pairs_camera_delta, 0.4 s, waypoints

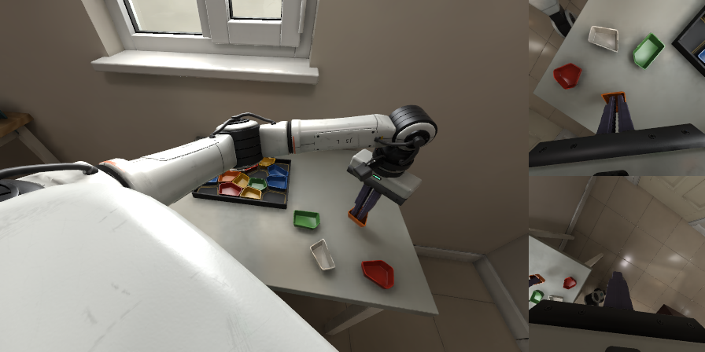R 485 189 171, 0 69 72, 24 70 -67, 0. L 252 96 533, 1 69 72, -62 -56 55, 6. Base. Head 40 46. Camera 516, 0 -69 -72

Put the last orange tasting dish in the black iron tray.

R: position x=+0 y=+0 z=+0 rotation rx=+0.0 ry=+0.0 rz=+0.0 | L: position x=-103 y=-50 z=+43 rotation rx=-0.1 ry=+7.4 rz=+8.5 grip=+3 | base forward=+0 left=+0 turn_left=+0.0 | head pan=-0.1 tilt=+0.0
